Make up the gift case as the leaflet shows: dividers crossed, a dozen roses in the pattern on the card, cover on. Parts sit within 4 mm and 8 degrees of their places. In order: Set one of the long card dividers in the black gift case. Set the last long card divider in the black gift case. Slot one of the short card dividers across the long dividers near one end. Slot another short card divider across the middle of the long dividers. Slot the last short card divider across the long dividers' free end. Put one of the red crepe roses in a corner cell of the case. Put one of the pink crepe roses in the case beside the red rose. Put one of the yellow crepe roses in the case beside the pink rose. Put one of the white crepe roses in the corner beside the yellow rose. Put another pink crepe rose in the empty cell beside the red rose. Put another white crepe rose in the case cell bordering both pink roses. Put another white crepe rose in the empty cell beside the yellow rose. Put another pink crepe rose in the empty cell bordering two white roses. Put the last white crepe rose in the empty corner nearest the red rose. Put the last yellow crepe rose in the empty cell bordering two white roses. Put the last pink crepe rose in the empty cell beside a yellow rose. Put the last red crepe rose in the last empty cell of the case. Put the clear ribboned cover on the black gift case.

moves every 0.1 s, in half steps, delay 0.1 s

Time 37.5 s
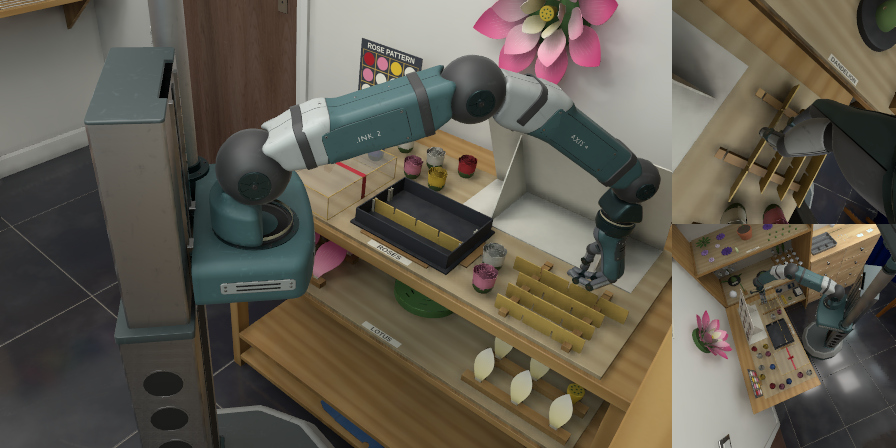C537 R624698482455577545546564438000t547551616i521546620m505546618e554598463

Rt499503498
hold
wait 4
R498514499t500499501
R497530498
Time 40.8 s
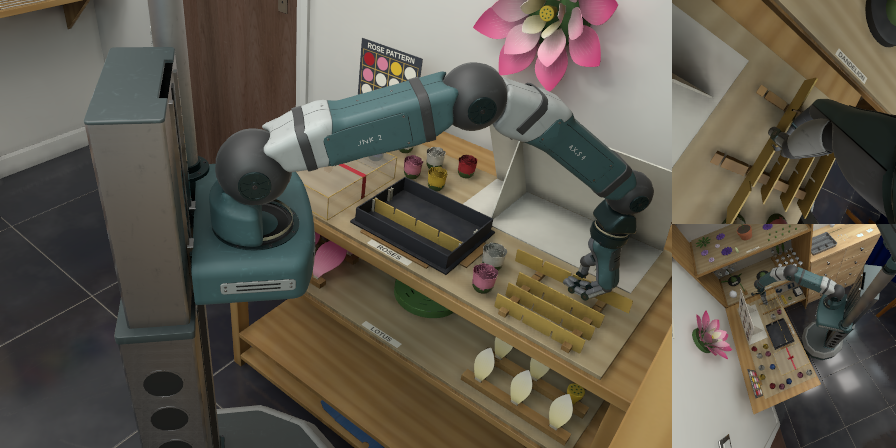C537 R624702482455577545546563438000t537558614i520546620m505546618e555601463

R464442534499502502500
R441466553498504503500
R427486566497504505500
R421496572497504505500
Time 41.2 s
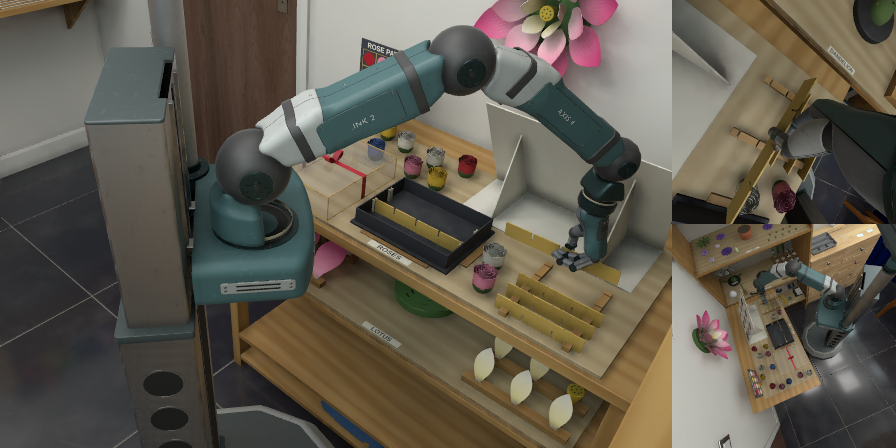C537 R615692491455577546544563436000t537558614i520546620m505546618e549589466

R420498573497504505500
R420498573495502504500
R421498572495500504500
R421498572495500504500
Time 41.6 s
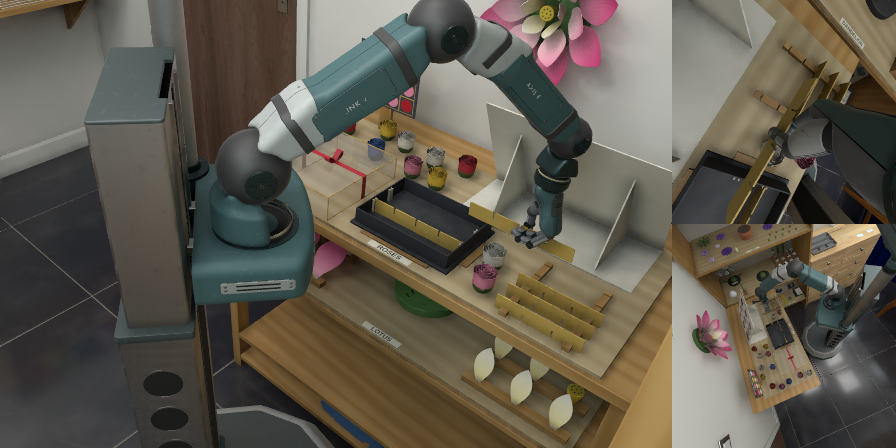C537 R598691506454577544541563434000t537558614i520546620m505546618e541580475

R421498572495500504500
R422498570495500504500
R422500570494498503500
R421498572494496503500
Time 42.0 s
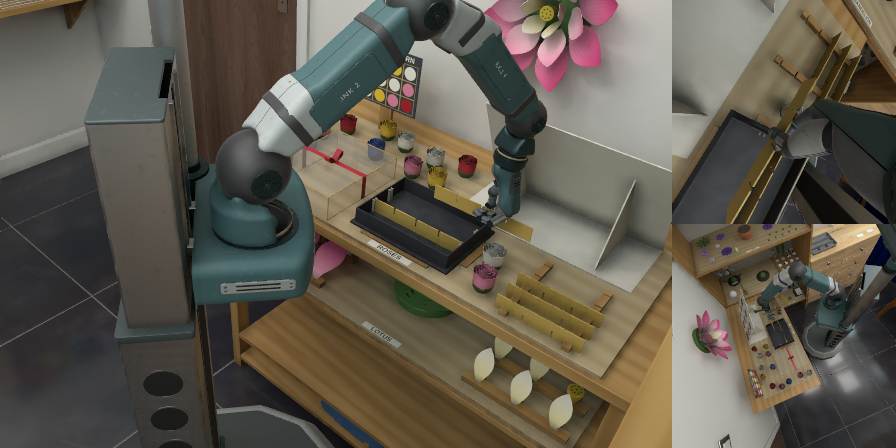C537 R581691522452577542539561431000t537558614i520546620m505546618e533576483

R422500570494496503500
R428502564495496501500
R437506556495498501500
R460514537
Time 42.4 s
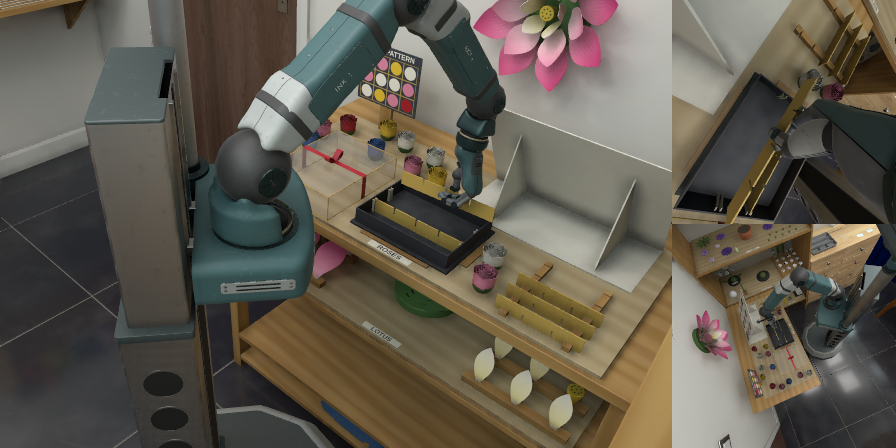C537 R565691536450578537540559430000t537558614i520546620m505546618e526574492

R484520516497498501500
R499516502
R501506498500500500500
hold
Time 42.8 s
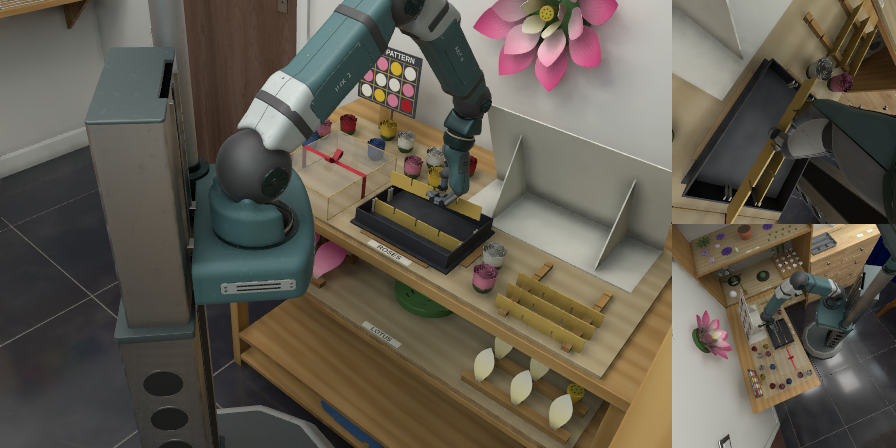C537 R561695540449579535541558429000t537558614i520546620m505546618e524575496

hold
hold
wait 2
R502504501
R505510503499500502500
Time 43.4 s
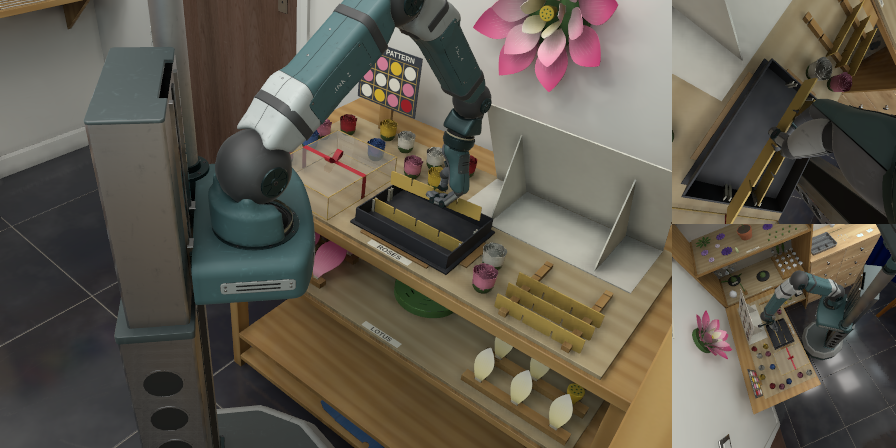C537 R561695540450579536540558429000t537558614i520546620m505546618e524575496

R505512503
R502510501
R498508499
R498510499
